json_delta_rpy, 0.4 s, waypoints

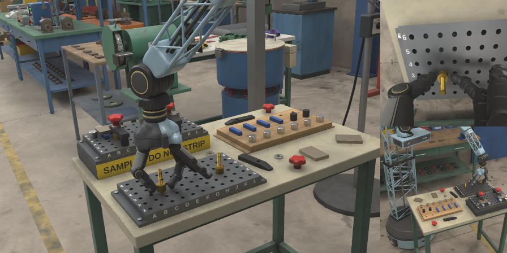R 673 465 49, 0 0 -100, -47 -89 0, 30, tips 0 -28 176, 30 110 169, 0 26 178, -30 118 163. Camera -29 1169 570, 60 -72 -35, -78 -63 -6

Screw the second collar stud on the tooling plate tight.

{"arm": {"position": {"x": 2.1, "y": 1.5, "z": 1.6}, "rotation": {"roll": 0.1, "pitch": -0.4, "yaw": 45.1}, "thumb": {"thumb_x": 0.0, "thumb_y": 0.2, "thumb_z": -0.1}, "index": {"index_x": 0.0, "index_y": 15.9, "index_z": -13.3}, "middle": {"middle_x": 0.0, "middle_y": 0.0, "middle_z": -0.1}, "ring": {"ring_x": 0.0, "ring_y": 6.6, "ring_z": -5.6}}}
